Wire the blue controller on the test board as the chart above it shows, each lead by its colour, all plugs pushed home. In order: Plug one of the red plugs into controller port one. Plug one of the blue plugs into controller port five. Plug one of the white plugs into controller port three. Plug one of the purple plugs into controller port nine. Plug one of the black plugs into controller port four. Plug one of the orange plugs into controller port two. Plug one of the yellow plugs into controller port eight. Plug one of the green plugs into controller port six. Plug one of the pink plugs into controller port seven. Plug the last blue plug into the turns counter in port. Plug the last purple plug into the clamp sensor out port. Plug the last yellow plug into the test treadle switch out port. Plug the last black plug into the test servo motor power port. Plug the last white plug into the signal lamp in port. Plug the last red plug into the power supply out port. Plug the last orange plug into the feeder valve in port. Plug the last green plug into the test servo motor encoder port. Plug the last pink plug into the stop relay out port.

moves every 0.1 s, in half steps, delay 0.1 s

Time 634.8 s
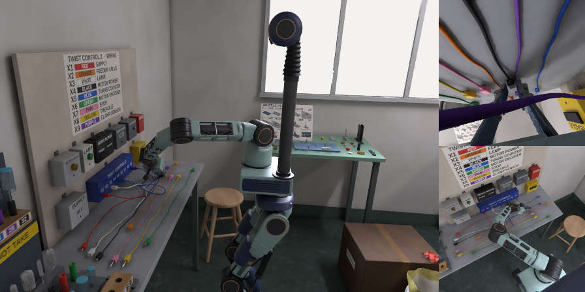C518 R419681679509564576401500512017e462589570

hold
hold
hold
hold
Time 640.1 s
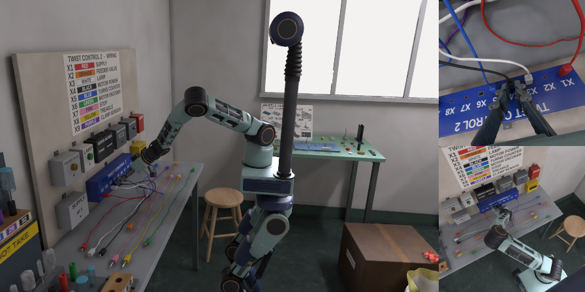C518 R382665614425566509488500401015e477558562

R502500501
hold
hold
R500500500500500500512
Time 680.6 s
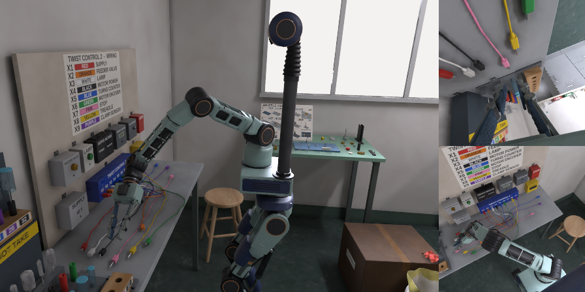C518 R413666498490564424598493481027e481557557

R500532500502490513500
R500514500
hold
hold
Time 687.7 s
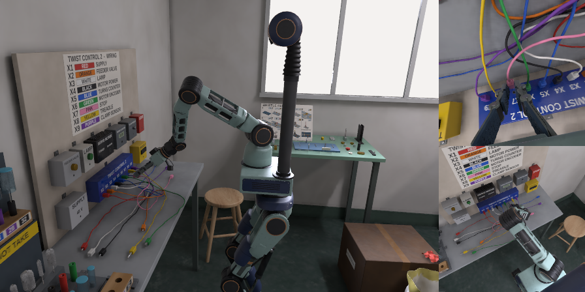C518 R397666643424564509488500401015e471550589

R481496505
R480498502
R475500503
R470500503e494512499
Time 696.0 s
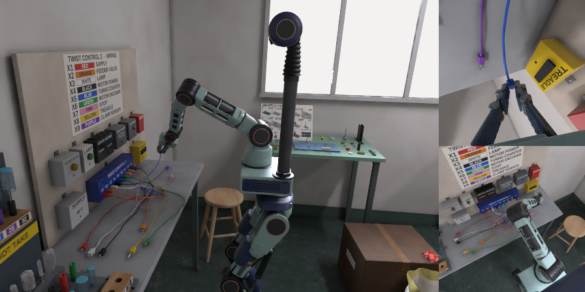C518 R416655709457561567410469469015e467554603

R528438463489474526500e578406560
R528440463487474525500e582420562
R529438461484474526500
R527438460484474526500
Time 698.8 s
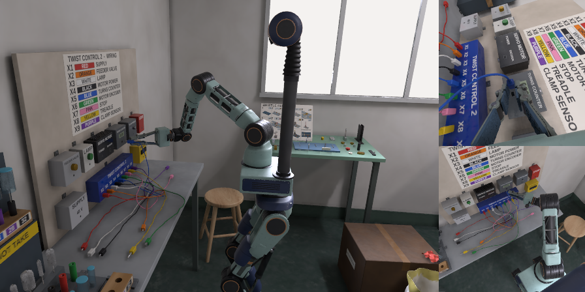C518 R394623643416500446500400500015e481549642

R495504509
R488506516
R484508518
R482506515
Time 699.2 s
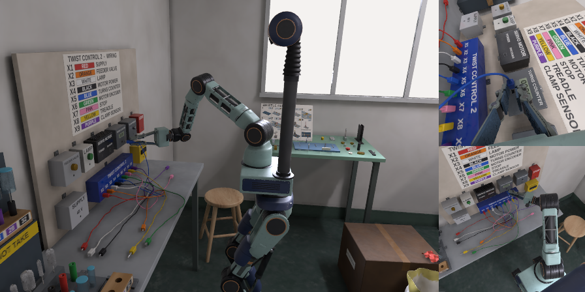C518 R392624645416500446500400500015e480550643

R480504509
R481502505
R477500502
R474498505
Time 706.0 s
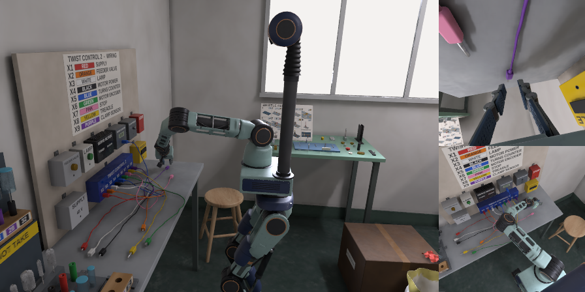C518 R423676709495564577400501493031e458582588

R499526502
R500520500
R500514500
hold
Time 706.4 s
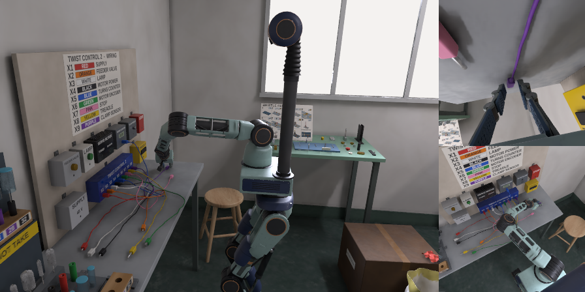C518 R423681709495564577400500493031e457587589

hold
R500500500500500500469
hold
hold
hold
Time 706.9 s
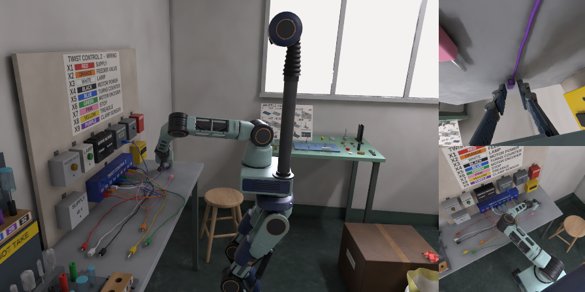C518 R423682709494564577400500492024e457588589

hold
hold
hold
hold
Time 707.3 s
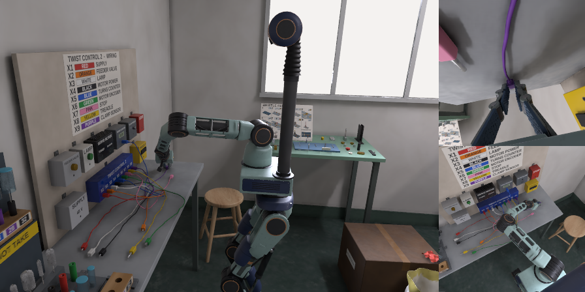C518 R423682709494564577400500492015e457588589

R500486500500498500500
R501470498500494500500
R502448497499488502500
R502428497500482500500
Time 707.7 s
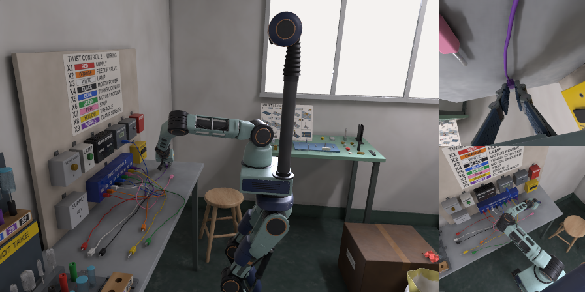C518 R423679709493564577400500490015e458584589

R505418491500476500500
R507416485500470500500
R509416482500466500500
R512416481500464500500
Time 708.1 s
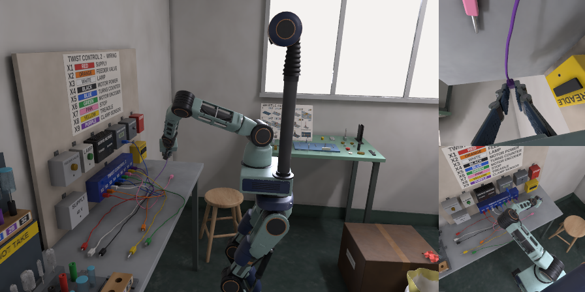C518 R424661707478564574404500472015e464562591

R513416480500462500500
R511418479498462499500e586390544
R511416479498462499500e598396551
R511420479500462500500e607406555
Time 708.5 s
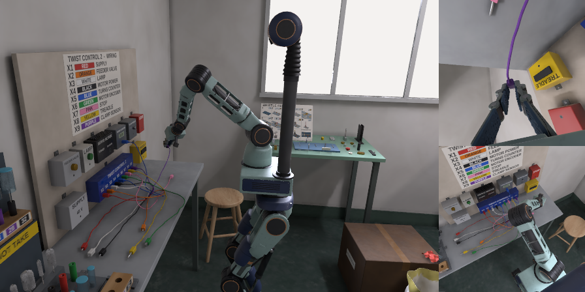C518 R426643702458564565416500446015e481537599

R505430473500462500500
R500442462498462499500
R492460453500462500500
R486474442500462500500
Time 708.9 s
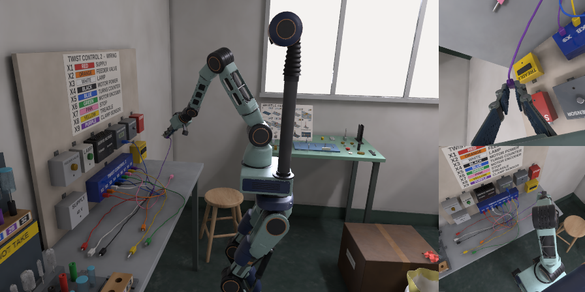C518 R427627695442564550435500424015e504519610

R481484436500462500500
R478488437500464500500
R473490445498466499500
R464494459498468499500
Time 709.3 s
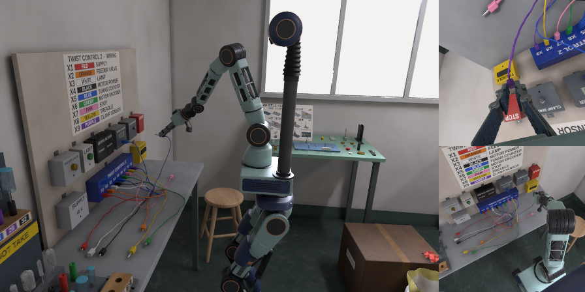C518 R424623681430564532459501409015e515515614

R449500480499474502500
R439504495500478500500
R434504504500482500500e450524516
R439502507500486500500
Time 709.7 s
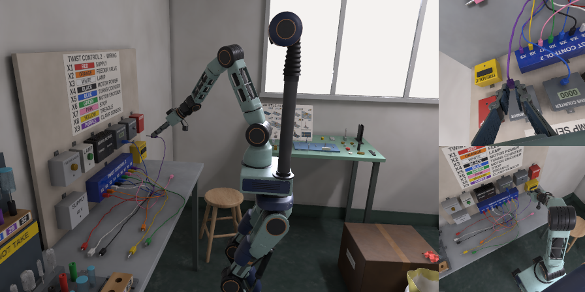C518 R413622675425564516479500402015e511517618

R452502506500488500500
R469502504
R487500502501498503500
hold
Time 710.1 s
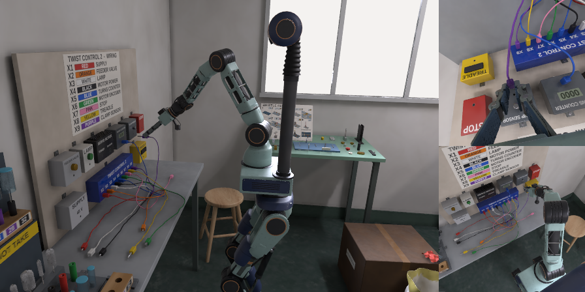C518 R403623677424565510487500401015e503521621

hold
R500500500
R497500501
R492494505
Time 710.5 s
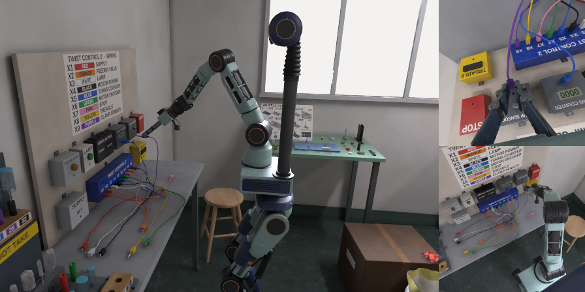C518 R402623677424564510488500401015e502521621

R489490507
R485490509
R480490509
R478494505
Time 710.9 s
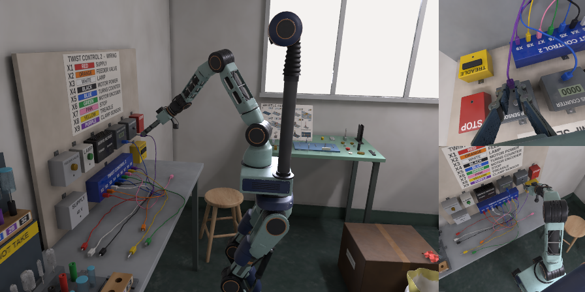C518 R400621678424564510488500401015e502522622

R477498502
R475498503
R473500502
R470500503
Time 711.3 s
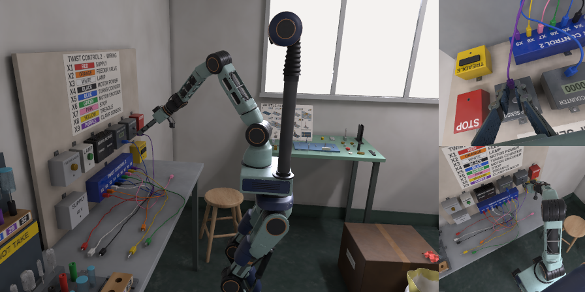C518 R395621679424564509488500401015e499524622

R465500504
R466500502
R463500503501500503500
hold
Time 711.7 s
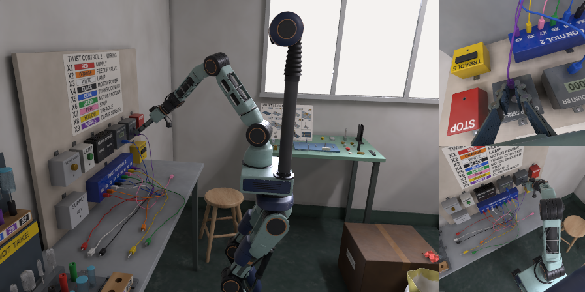C518 R390620680424565509488500401015e495526623

hold
R491500499
R501500498501500503500
R503500499
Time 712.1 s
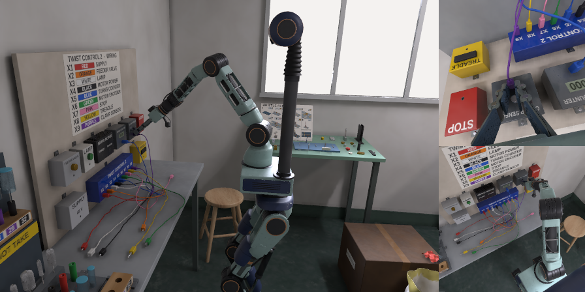C518 R390621680424565509488500401015e495526623

hold
hold
R501500498500500500512
hold
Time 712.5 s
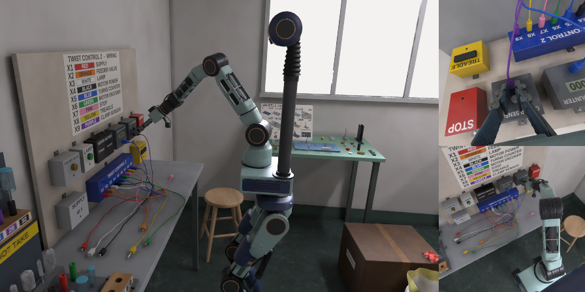C518 R390621680424564509488500401015e496526623

hold
R502498501
hold
hold
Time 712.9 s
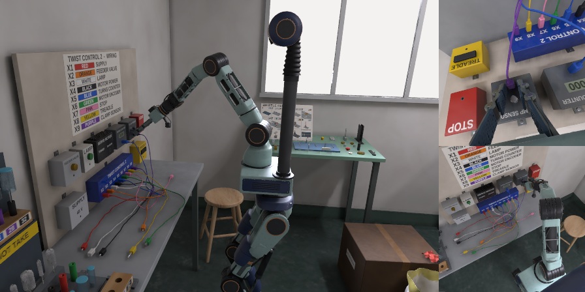C518 R390620680424564509488500401027e496526623

hold
hold
R510492499
R523482498
R544466494500498500500
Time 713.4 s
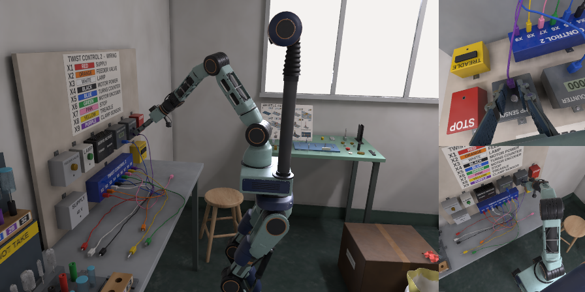C518 R392619680424564509488500401027e497525622

R560458490498494499500
R566458477498488499500
R563470463500482500500
R546490437500478500500
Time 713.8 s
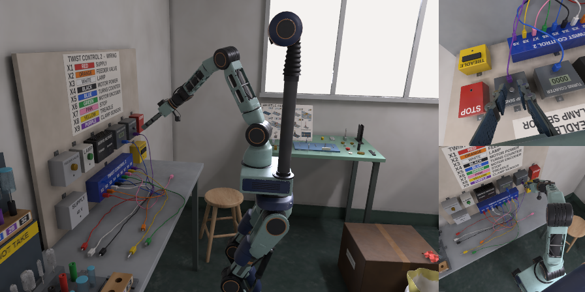C518 R406610675423564503496500400027e511517619

R528510414498476499500
R514520401499476497500
R510524396501476498500
R509524395500476500500
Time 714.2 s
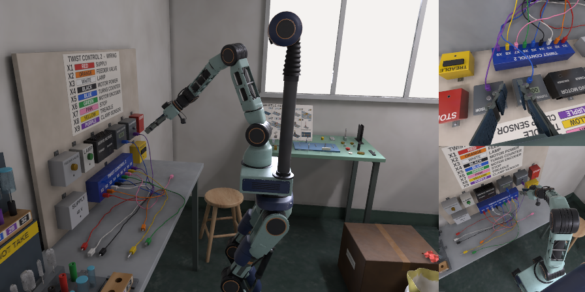C518 R410613657424564492511500401027e516515616

R509526395498476499500
R509526395498476499500
R510526393500476500500
R510526396500476500500
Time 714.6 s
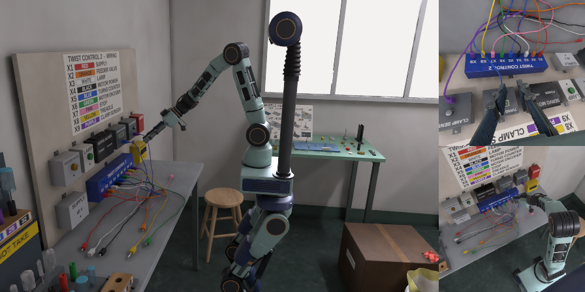C518 R413619631427564477531501405027e518513613

R510524396498476499500
R509524395498476499500
R509526395500476500500
R509526395500476500500
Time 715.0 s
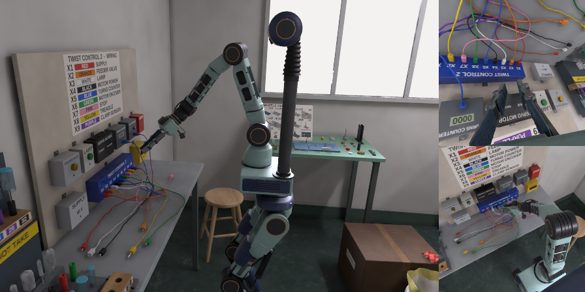C518 R415623610432564465545500411027e517513611

R510526396500476500500
R509524398500476500500
R510524396498476499500
R510524396498476499500
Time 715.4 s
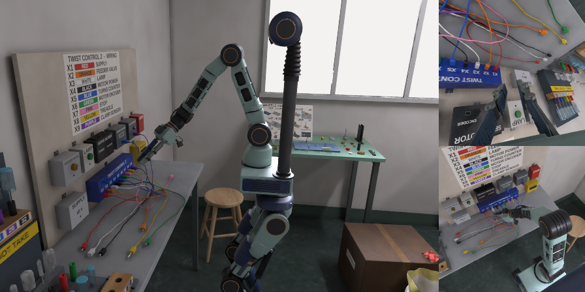C518 R417629587439564454561500420027e513515607

R509524398500478500500
R510526396500478500500
R510526396500476500500e467518470
R510530396500476500500
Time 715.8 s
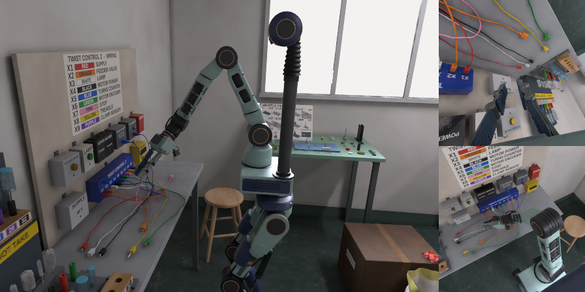C518 R419635564448565444573500432027e507517603

R509534398500476500500
R510534400499478502500
R511534399497478501500
R510534400498476499500
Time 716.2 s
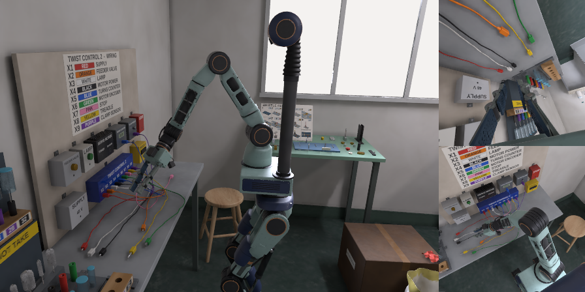C518 R422642541459564435584500446027e499522596

R509534402500476500500
R509536405500478500500
R511540410500478500500
R507552431500478500500
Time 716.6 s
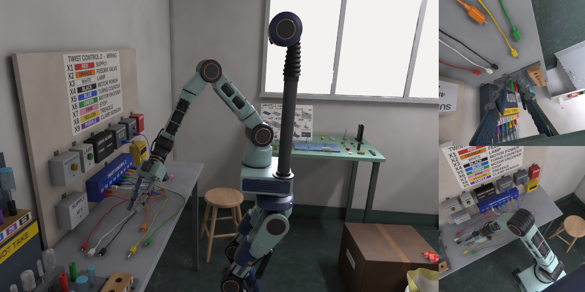C518 R424652517473564428593500464027e487533587

R504564455499478502500e452556471
R504572479499478502500
R501572494500480500500
R499558502500486500500
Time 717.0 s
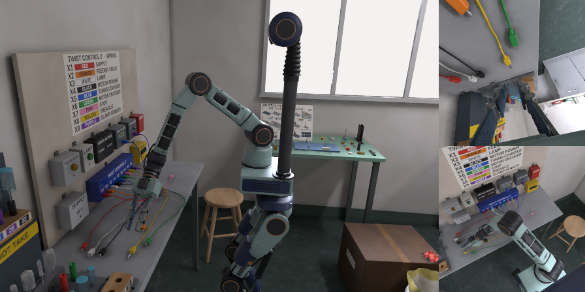C518 R425665510484564425598500479027e478543583

R499538502500492500500
R502516501500496500500
hold
R499500502
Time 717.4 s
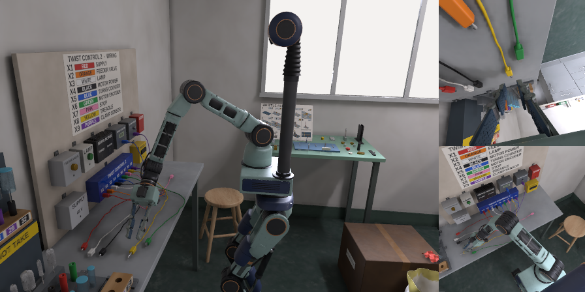C518 R425672511489564424599500485027e473551582

hold
R498502499
R499508494
R499514490
R497524489
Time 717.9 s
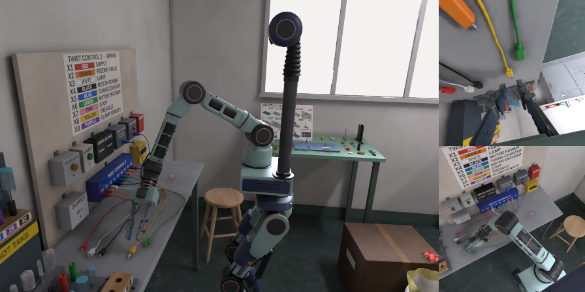C518 R425673510488564424599500485027e472551582

R497530489
R500530493499498502500
R499528497
R499520502500500500500
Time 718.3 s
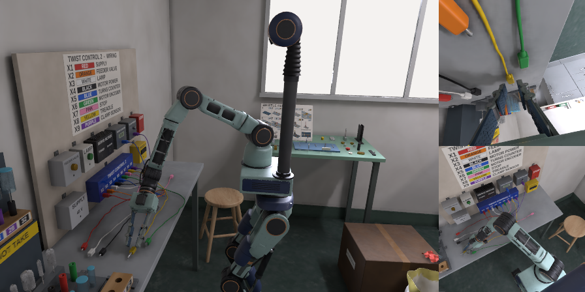C518 R424679508489564424599500486027e470556580

R499512502
R500504500
R500502500
hold
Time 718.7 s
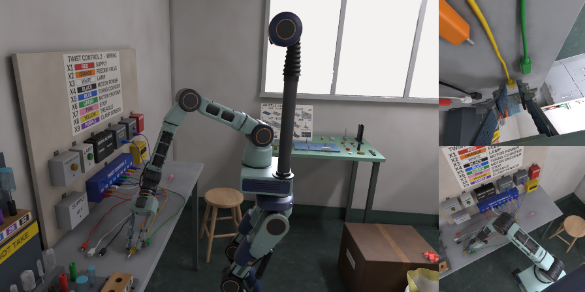C518 R424682508489564424599500486027e468559580

R500500500500500500473
hold
hold
hold
hold
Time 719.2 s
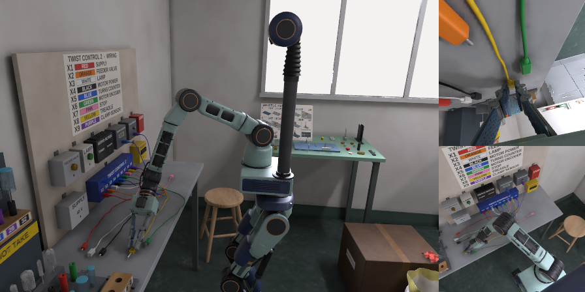C518 R424682508489564424599500486015e468559580

hold
hold
hold
R494488501500504500500
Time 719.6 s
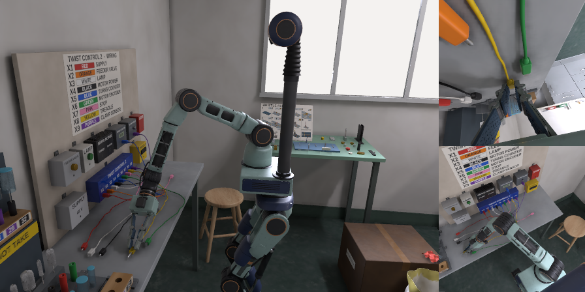C518 R424682508489564424599500486015e468559580

R489474503500506500500
R483454508500510500500
R480438518500514500500
R482432536500516500500
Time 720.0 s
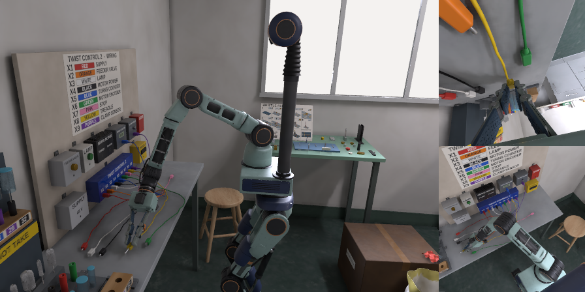C518 R422676509485564424598500481015e471554581

R489436556500518500500
R493438576500518500500
R497442585500518500500
R501442590498518499500
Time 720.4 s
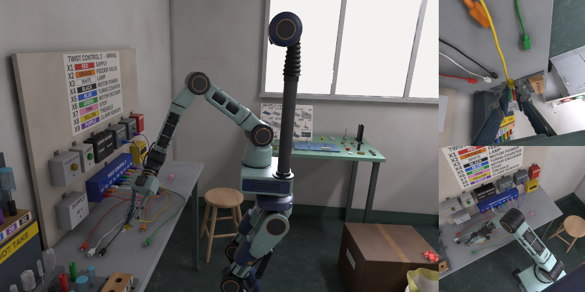C518 R419662521475564427595500467015e479541588

R500444587498516499500
R499442589501518498500
R500442592501518498500
R501442590500518500500
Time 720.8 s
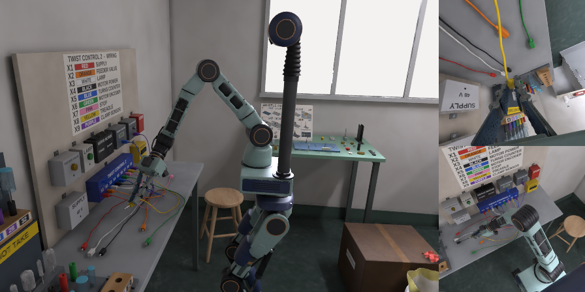C518 R419649541465564432589500454015e489529597

R497444588500518500500e555462522
R497448588500518500500e552466518
R500454592500518500500
R500474594500518500500
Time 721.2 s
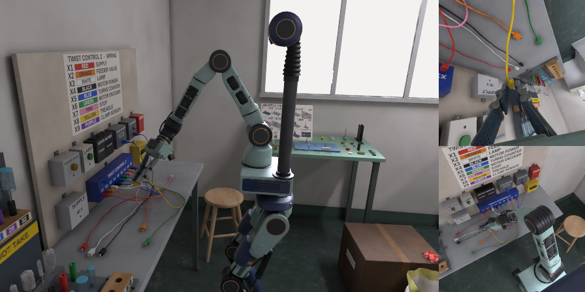C518 R419636561455564437581500442015e502520602

R498492598500518500500
R498508602500518500500
R499518605500518500500
R500520606500520500500
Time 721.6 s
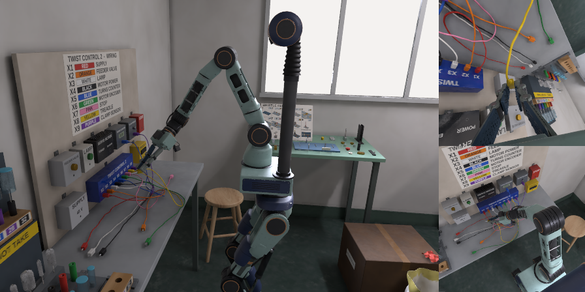C518 R419633582447564444573500431015e506518608

R500520603501520498500
R501520602501518498500
R500522603500518500500
R499520605500520500500
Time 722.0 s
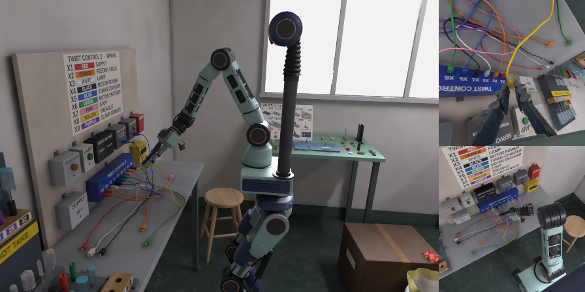C518 R419638608439564453561500421015e502521616

R499520608502520501500
R499520605502520501500
R499522605500520500500
R501522602500518500500
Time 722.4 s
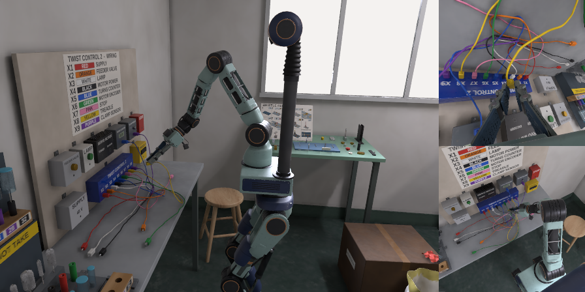C518 R418642629433564462550500413015e499524622

R500520606502518501500e478526531
R500520606500520500500
R500520603501520498500
R500520606502520501500
